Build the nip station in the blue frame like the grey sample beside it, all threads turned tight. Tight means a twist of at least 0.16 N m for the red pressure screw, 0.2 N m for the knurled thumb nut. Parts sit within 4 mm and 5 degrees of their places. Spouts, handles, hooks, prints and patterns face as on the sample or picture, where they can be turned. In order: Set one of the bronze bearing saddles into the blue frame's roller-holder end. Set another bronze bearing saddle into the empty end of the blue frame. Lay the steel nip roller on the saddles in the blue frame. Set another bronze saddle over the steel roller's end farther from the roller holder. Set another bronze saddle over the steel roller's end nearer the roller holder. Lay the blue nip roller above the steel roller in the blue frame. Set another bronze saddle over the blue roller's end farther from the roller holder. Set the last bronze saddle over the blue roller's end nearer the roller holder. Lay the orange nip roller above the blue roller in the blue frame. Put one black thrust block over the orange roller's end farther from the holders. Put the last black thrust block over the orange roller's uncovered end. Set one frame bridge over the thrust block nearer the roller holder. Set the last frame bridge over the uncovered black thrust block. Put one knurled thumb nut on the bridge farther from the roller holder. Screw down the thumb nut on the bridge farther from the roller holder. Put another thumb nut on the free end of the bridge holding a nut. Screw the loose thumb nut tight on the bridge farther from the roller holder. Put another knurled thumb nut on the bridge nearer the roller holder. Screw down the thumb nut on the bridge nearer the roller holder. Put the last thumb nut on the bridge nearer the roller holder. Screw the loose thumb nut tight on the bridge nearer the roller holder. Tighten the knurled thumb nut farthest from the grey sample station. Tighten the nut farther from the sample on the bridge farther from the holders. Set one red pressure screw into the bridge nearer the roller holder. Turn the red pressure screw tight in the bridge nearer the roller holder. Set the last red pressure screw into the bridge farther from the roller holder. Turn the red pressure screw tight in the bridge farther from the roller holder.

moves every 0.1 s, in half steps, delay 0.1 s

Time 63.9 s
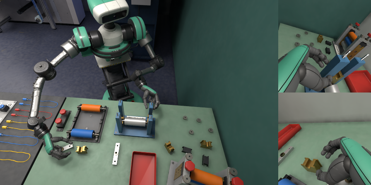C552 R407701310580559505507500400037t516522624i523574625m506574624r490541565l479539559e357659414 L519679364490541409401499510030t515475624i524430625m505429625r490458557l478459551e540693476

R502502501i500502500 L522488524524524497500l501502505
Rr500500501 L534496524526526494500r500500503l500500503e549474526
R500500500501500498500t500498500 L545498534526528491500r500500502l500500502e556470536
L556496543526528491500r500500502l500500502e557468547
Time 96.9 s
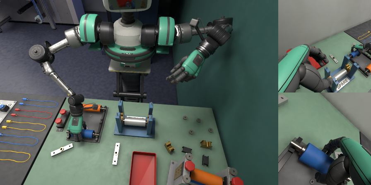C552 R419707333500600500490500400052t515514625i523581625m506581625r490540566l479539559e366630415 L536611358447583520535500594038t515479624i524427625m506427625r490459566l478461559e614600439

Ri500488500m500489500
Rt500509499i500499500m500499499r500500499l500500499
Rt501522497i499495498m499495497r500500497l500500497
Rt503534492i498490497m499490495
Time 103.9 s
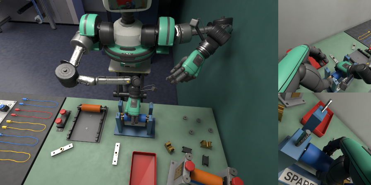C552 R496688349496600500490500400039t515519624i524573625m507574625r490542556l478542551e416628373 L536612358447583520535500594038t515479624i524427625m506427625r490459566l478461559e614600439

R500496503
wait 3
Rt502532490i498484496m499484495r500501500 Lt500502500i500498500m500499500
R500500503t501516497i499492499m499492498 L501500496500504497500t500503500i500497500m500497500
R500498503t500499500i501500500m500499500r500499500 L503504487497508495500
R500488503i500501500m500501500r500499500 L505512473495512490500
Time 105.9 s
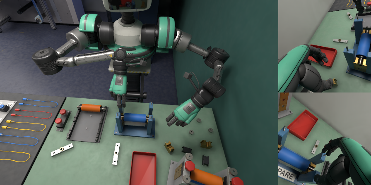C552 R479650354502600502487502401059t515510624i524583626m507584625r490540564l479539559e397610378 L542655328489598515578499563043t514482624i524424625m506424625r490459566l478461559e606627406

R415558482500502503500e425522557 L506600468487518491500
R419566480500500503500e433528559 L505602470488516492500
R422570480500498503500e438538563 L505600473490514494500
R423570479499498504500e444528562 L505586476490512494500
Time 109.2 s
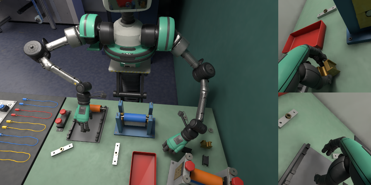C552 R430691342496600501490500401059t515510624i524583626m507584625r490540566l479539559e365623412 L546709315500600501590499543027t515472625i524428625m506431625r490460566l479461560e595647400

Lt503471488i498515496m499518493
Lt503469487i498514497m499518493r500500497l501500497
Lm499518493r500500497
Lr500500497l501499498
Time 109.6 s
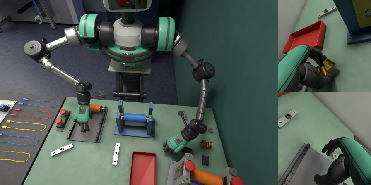C552 R430691342496600501490500401059t515510624i524583626m507584625r490540566l479539559e365623412 L546709315500600500590500543021t516469624i523432625m506434625r490460563l479461557e595647401

Li499513496r500500497l500500498
Lr500500497l500500498
L499498502
L497488503r500499497l500499498
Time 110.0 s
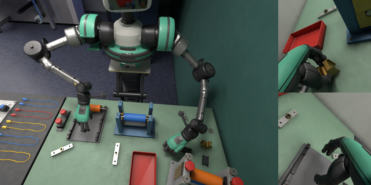C552 R430691342496600501490500401059t515510624i524583626m507584625r490540566l479539559e365623412 L546709315500600500590500543021t516470624i523433625m505435625r490460559l479460554e595647401

L498480509
L496476523
L493480544t502470487r500499499l500499498
L491482566500498500500e540468542
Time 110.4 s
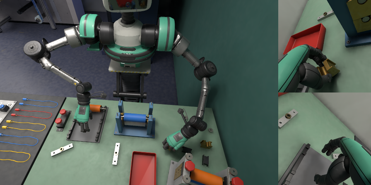C552 R430691342496600501490500401059t515510624i524583626m507584625r490540566l479539559e365623412 L546706319500600500590500543021t516469624i523432625m505434626r490459557l479459553e597646403

L486486583e545456552
L484490598t501470487r499499499e545448558
L483494602500498503500e541442557
L485500590e530448545
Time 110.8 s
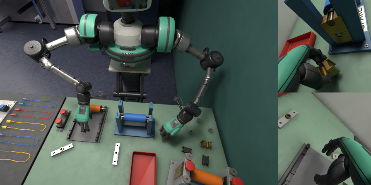C552 R430691342496600501490500401059t515510624i524583626m507584625r490540566l479539559e365622412 L543704338500600500590500544021t515469624i523432625m505434626r490458556l478459551e606637413

L488508569e519460530
L494516537
L498518511
L500516500
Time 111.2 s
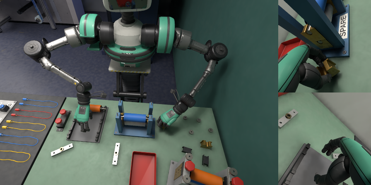C552 R430691342496600501490500401059t515510624i524583626m507584625r490540566l479539559e365622412 L541706350499600500590501544021t515469624i523432625m505434626r490458556l478458551e611628421

L501510498
hold
hold
hold
hold
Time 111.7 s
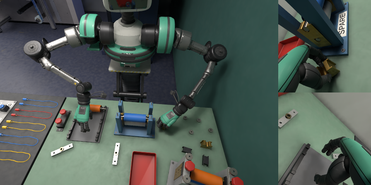C552 R430691342496600501490500401059t515510624i524583626m507584625r490540566l479539559e365622412 L541709350499600500590501544021t515469624i523432625m505434626r490458556l478458551e611630420

Lm501518491
L499502502
L499506502
L500508500
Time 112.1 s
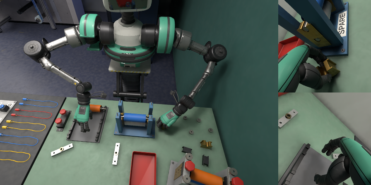C552 R430691342496600501490500401059t515510624i524583626m507584625r490540566l479539559e365622412 L540709350499600500590501544021t515469624i524433625m508434625r490458556l478458551e611630420

L502496501
hold
hold
hold
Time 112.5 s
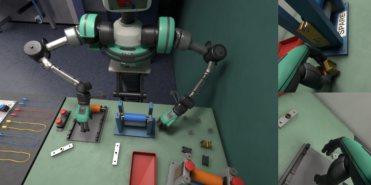C552 R430691342496600501490500401059t515510624i524583626m507584625r490540566l479539559e365623412 L541709350499600500590501544021t515469624i524433625m508434625r490458556l478458551e611630420

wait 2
L500500500t501484495i499506498m499510496
Lt500499500i500501500m500501500
Lt500501500i500499500m500499500
Lt500501500i500499500m500499500
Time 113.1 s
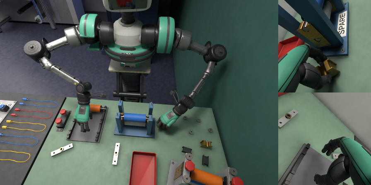C552 R430691342496600501490500401059t515510624i524583626m507584625r490540566l479539559e365622412 L541709350499600500590501544023t515471624i524432625m508432626r490458556l478458551e611630420

Lt500501500i500498500m500498500
Lt500502500i500497500m500498500
Lt500511499i500491500m500492499r500500503l500500502
Lt500511500m499493499r500501504l500501503
Lt500508500i500495500r501503504l501502506
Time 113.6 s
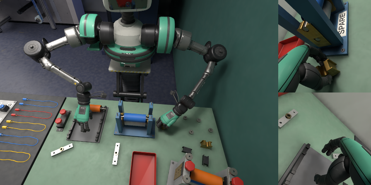C552 R430691342496600501490500401059t515510624i524583626m507584625r490540566l479539559e365623412 L541709350499600500590501544032t515475624i524427625m508429626r490458557l478458551e611630420

Li500500501m499499500r500501505
L500494500l500500503
L500484500r500500504l500500502
L498468499502500501500r500500502l500500502
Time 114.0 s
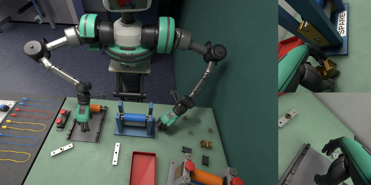C552 R430691342496600501490500401059t515510624i524583626m507584625r490540566l479539559e365623412 L541709350499600500590501544044t515483624i524423626m507424625r490459563l478460557e611630420

L500454497504500501500r500500502
L505458491512500505500
L509476484522500511500r500500501l501501501
L511490478529500515500
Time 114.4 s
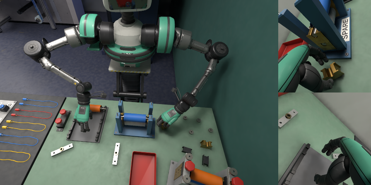C552 R430691342496600501490500401059t515510624i524583626m507584625r490540566l479539559e365622412 L541701350497600504590501544044t515483624i524424626m507424625r490459565l478460559e611627420

L511498475532500515500
L511500475532500515500
L511500478531498516500
L511502478531498516500
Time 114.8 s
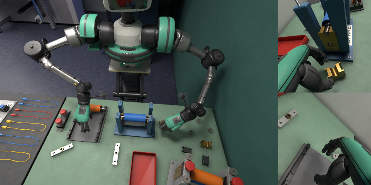C552 R430691342496600501490500401059t515510624i524583626m507584625r490540566l479539559e365623412 L543699346488596524589500545044t515483624i524424626m507424625r490460566l479461560e607636414

L511502478532500515500
L510504479531500513500
L510506479529500515500
L509504481528500514500
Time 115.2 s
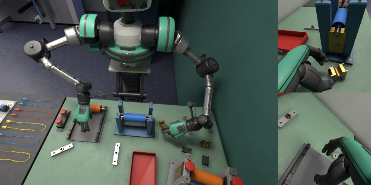C552 R430691342496600501490500401059t515510624i524583626m507584625r490540566l479539559e365622412 L545699341475584548589500546044t515483624i524424626m507424625r490460566l479461560e600644405

L509502484525500511500
L506502487519500509500
L504502493513500506500
L503502497507500504500
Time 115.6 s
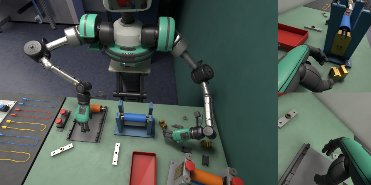C552 R430691342496600501490500401059t515510624i524583626m507584625r490540566l479539559e365623412 L547700338468571563589500546044t515483624i524424626m507424625r490460566l479461560e591648397

hold
hold
hold
L498510506
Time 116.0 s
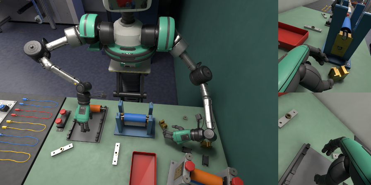C552 R430691342496600501490500401059t515510624i524583626m507584625r490540566l479539559e365622412 L547700338466568565589500546044t515483624i524424626m507424625r490460566l479461560e590649395

L494520513500502500500
L489530522500504500500
L485534529t500497500i500504499m500502500
L486530528t501496500i500503499m499501500
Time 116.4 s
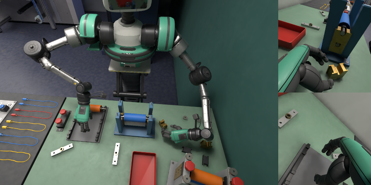C552 R430691342496600501490500401059t515510624i524583626m507584625r490540566l479539559e365622412 L546704340467568565589500545044t515483624i524424626m507424625r490460566l479461560e590650397

L492520522t501486498i499508499m499506499r500500498l500499498
L495510512t500498500i500502500m500503500r500500501l500499500
Lt500491498i499505499m500505499r500500499l500500499
Lt500505501i500498501m500499501r500500501l500500501
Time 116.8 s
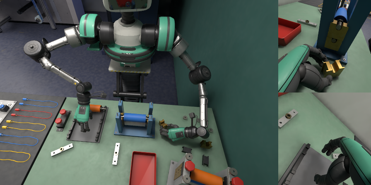C552 R430691342496600501490500401059t515510624i524583626m507584625r490540566l479539559e365623412 L544709345468568565590500544031t515475623i524430625m506428625r490460565l479461559e591652400

Lt500501501i500501501m500501501
Lt500498502i500498501m500506501
Lt500496501i500501500m500506501
Lt500491498i500506499m500504499r500500499l500500499
Lt501482494i499512497m500507496r500500497l500500497
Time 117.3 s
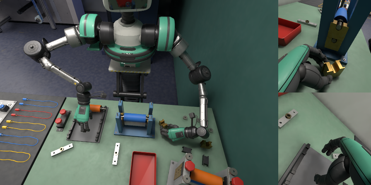C552 R430691342496600501490500401059t515510624i524583626m507584625r490540566l479539559e365622412 L544709345468568565590500544026t515473625i523429626m506433626r490460566l478461560e591652400

Lt503471488i498516495m499513493l501500497
Lt503471488i498515495m499514494r500500497
Lt504470488i498517495m499516494r500500497l501499498
Lt504471488l501499498
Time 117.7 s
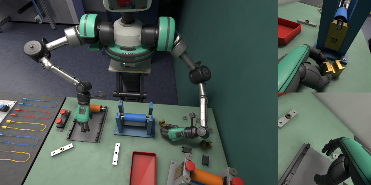C552 R430691342496600501490500401059t515510624i524583626m507584625r490540566l479539559e365623412 L544709345468568565590500544021t515469624i523433625m506433625r490460562l479461557e591652400

Lr500500497l500500498
Lt504470487m500515494r500500497l500500498
L500498500
L498488499r500499497l500499498
L498476499501502498500
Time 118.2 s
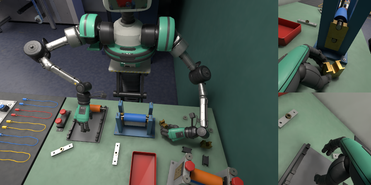C552 R430691342496600501490500401059t515510624i524583626m507584625r490540566l479539559e365623412 L544709345468568565590500544021t515470624i523434625m506434625r490460559l479460553e591652400

L497462497503504500500
L494452495503506503500r499499499l500499499e505484488
L492446493505508504500e500482484
L491442492507508504500e496486480
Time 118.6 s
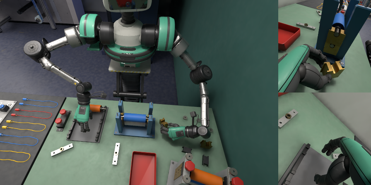C552 R430691342496600501490500401059t515510624i524583626m507584625r490540566l479539559e365623412 L543702344469567567591500542021t515470624i523434625m506434625r490459557l478459552e592650399

L487428491510510504500r500498499l500500499
L482414490512514505500
L482400487513518506500
L479396487515518507500
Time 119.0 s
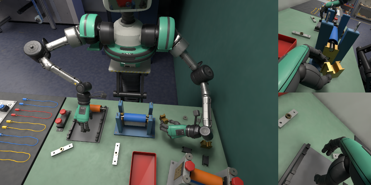C552 R430691342496600501490500401059t515510624i524583626m507584625r490540566l479539559e365623412 L540687343473562574594500534021t514470624i523434625m506434625r490457556l478458551e590646394

L476396488516518506500
L474396488515520505500
L467396490511522502500e465466451
L457404495507524501500e470450453
